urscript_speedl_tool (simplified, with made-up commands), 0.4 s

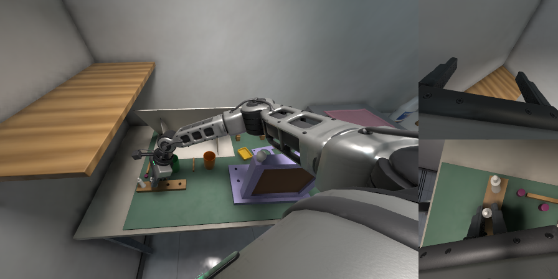R -223 517 269, -44 87 -25, -49 0 87, 14. L -364 -228 283, -64 45 62, 70 0 72, 110. Base. Head -29 46. Camera 577, 0 72 70, 100 0 0

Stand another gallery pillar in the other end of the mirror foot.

right: speedl(in_tool([0.026, -0.017, -0.108, 0.06, 0.00, -0.11]), a=5)
right: rq_move(255)
left: speedl(in_tool([0.000, 0.000, 0.000, 0.00, 0.00, 0.00]), a=5)
left: rq_move(0)
set_base([0.000, 0.000, 0.000])
set_head([0.00, 0.00])
